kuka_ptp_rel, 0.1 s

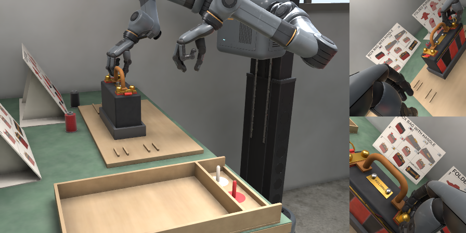R joints 104 64 -114 115 58 -52 93, 621 -138 193, -1 0 -100, 100 -8 -1, 14, tips 17 32 124, 25 65 125, 6 60 125, -13 40 66. L joints 38 63 -14 109 76 -82 4, 599 266 289, -1 1 -100, -82 57 1, 22, tips 17 -27 124, 25 -66 125, 6 -66 125, -13 -41 66. Torso joints 700. Base. Camera 1333 1164 519, -57 -76 -32, -80 60 1

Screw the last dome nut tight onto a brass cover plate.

R: GRIP(2.7)
R: SET_thumb({thumb_x 1.3, thumb_y 12.1, thumb_z -4.1})
R: SET_index({index_x -1.0, index_y -5.4, index_z -1.1})
R: SET_middle({middle_x 0.0, middle_y -5.7, middle_z -1.9})
R: SET_ring({ring_x 0.4, ring_y 0.0, ring_z -1.2})
L: GRIP(22.6)
